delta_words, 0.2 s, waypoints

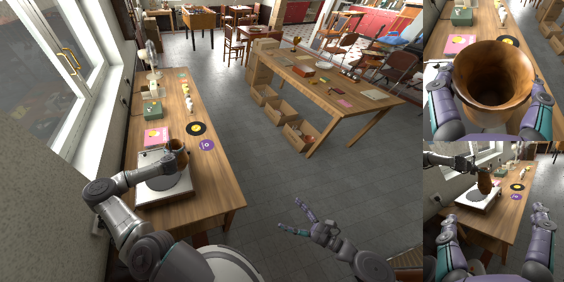R 232 470 140, -66 23 72, 73 -2 68, 83, tips 0 -50 96, 8 49 97, -8 49 97. L -184 579 479, -11 45 88, 99 1 12, 79, tips 0 47 96, 8 -46 96, -8 -42 97. Camera 1640, 0 74 67, 100 0 0

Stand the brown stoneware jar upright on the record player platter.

R near 1 L left 49 up 1 near 16 ccw 4 close 15t500464500i500531501m500528500
